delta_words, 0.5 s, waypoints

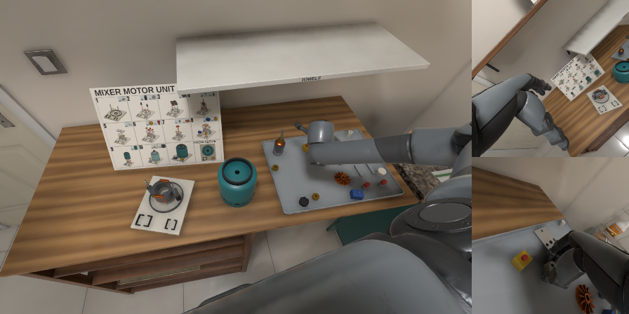R 335 670 511, 1 100 0, 83 0 55, 22, tips 17 27 123, 25 66 125, 6 66 125, -13 40 67. L -423 104 136, -1 100 0, -1 0 -100, 96, tips 17 13 122, 29 -106 123, 6 -107 125, -18 -107 121. Base. Head -20 54. Camera 1590, 0 80 59, 100 0 0

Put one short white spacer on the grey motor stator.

R left 1 up 2 near 1 ccw 1 close 10t500505500i499494500m500495500r500500500 L right 0 B500500500
